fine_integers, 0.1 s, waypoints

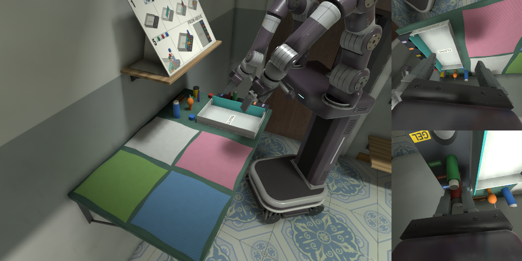R 435 -137 92, 40 -31 -86, 62 79 0, 26. L 441 189 215, 16 -34 -93, 90 45 0, 94. Base. Camera 794 890 704, -13 -76 -64, -98 18 -1
43511,-13744,9165,8583,24882,-2290,2591,44077,18861,21544,14745,23829,-2926,9400,0,0,0

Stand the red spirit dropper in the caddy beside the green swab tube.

43499,-13717,8778,8599,24916,-2219,2232,44056,18887,21547,14714,23865,-2881,9400,-39,-12,-3
